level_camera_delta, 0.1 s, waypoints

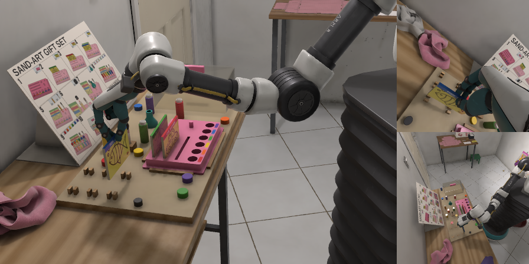R -216 541 988, -1 100 1, -96 -2 27, 2, tips 15 39 124, 24 55 125, 6 55 125, -10 40 60, -21 39 54. Base. Camera 1541, -2 48 88, 100 5 0

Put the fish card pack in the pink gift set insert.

R550450530505500508498t501511496i499495498m500494497r500501497l500501498 B500499500
